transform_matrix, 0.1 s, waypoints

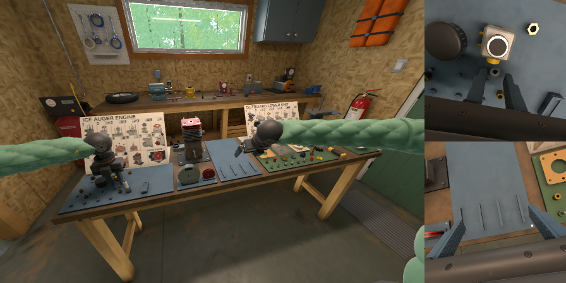R 647 -337 126, 57 -1 -82, -1 -100 0, 106. L 714 278 27, 0 0 -100, 0 -100 0, 28. Base. Camera 147 -24 517, 84 -23 -50, -26 -97 0
right matrix: 0.819 -0.007 0.574 0.647 -0.005 -1.000 -0.005 -0.337 0.574 0.002 -0.819 0.126; gripper: 0.106
left matrix: 1.000 -0.005 -0.004 0.714 -0.005 -1.000 -0.005 0.278 -0.004 0.005 -1.000 0.027; gripper: 0.028
base: 0.000 0.000 0.000

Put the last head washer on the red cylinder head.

right matrix: 0.828 -0.007 0.561 0.647 -0.008 -1.000 0.000 -0.336 0.561 -0.004 -0.828 0.126; gripper: 0.105
left matrix: 1.000 0.001 -0.002 0.715 0.001 -1.000 -0.006 0.278 -0.002 0.006 -1.000 0.012
